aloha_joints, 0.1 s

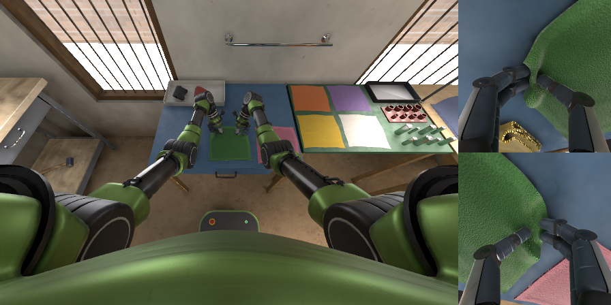R joints -10 39 47 31 -105 61, 645 -81 778, 5 -6 -100, 67 -74 7, 13, tips 0 -14 143, 12 16 145, -12 16 145. L joints -9 40 47 31 -104 62, 648 84 777, 5 6 -100, -64 -77 -7, 12, tips 0 13 143, 12 -16 145, -12 -16 145. Torso joints 590. Base. Head 0 63. Camera 98 0 1575, 45 0 -89, 0 -100 0
[-0.157, 0.690, 0.817, 0.544, -1.818, 1.083, 0.09, 0.000, 0.013, 0.143, 0.012, -0.016, 0.145, -0.012, -0.016, 0.145, -0.166, 0.689, 0.821, 0.534, -1.835, 1.059, 0.10, 0.000, -0.014, 0.143, 0.012, 0.016, 0.145, -0.012, 0.016, 0.145, 0.590, 0.000, 0.000, 0.000, 0.001, 1.101]

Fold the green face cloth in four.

[-0.157, 0.692, 0.808, 0.544, -1.814, 1.080, 0.13, 0.000, 0.018, 0.145, 0.012, -0.016, 0.146, -0.012, -0.016, 0.146, -0.166, 0.691, 0.812, 0.534, -1.832, 1.057, 0.15, 0.000, -0.018, 0.145, 0.012, 0.017, 0.146, -0.012, 0.018, 0.146, 0.589, 0.000, 0.000, 0.000, 0.003, 1.100]
